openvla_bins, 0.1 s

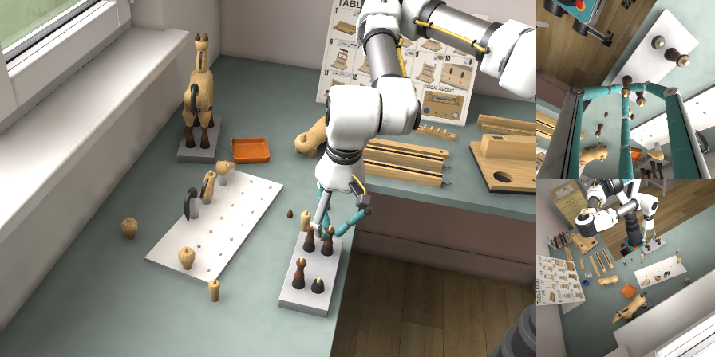R 119 100 1069, -3 69 72, -99 -13 9, 15, tips 0 -13 199, 12 7 199, -13 7 199. Base. Camera 1535, 5 -80 -60

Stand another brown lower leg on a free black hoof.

129 118 129 128 128 128 21 128 127 128 129 128 128 128 128 128 128 128 128
